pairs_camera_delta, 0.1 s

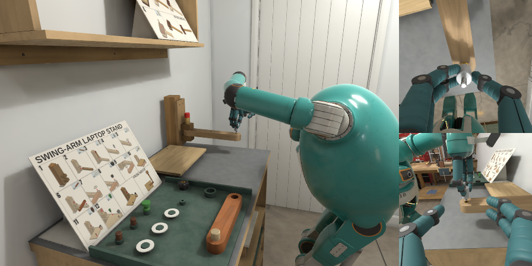R 235 -95 1442, -34 44 -83, -94 -7 34, 70, tips 0 -44 145, 12 42 147, -12 43 147. L 194 -43 1336, 0 96 29, 59 -23 77, 16, tips 0 17 145, 12 -16 146, -12 -16 146. Base. Camera 510, -3 -96 -29

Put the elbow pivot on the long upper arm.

R: position x=+0 y=+0 z=+0 grip=+1 thumb thumb_x=+0 thumb_y=+0 thumb_z=+0 index index_x=+0 index_y=+0 index_z=+0 middle middle_x=+0 middle_y=+0 middle_z=+0 | L: position x=-1 y=+3 z=+1 rotation rx=+0.2 ry=-0.2 rz=+0.6 grip=-15 thumb thumb_x=+0 thumb_y=-11 thumb_z=-4 index index_x=+0 index_y=+9 index_z=-3 middle middle_x=+0 middle_y=+9 middle_z=-3 | base forward=+0 left=+0 turn_left=+0.0
